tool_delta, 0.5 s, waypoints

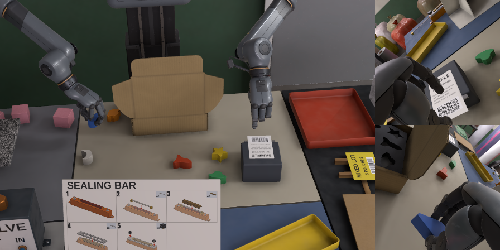R -340 1135 1501, -1 100 0, 92 1 -39, 23, tips 17 28 123, 25 67 124, 6 68 124, -13 42 57. L 193 1111 1448, 0 100 1, -10 -1 100, 23, tips 17 -19 123, 26 -73 125, 6 -43 74, -13 -40 66. Base. Camera 1256, -1 61 79, 100 2 0

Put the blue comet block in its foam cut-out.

R616435459500500508485t500513497i499493498m500493497r500501499 L500500500t500500500i500500500m500500500r500500500 B500500500
